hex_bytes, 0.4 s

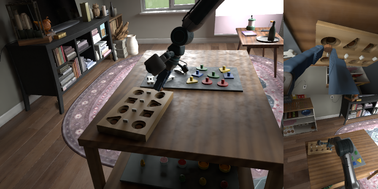R 33 456 906, -44 90 3, -42 -18 -89, 22. Base. Camera 529, -4 47 88, 100 8 0

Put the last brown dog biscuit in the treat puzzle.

87D85A87F8047F77F4C62800800800
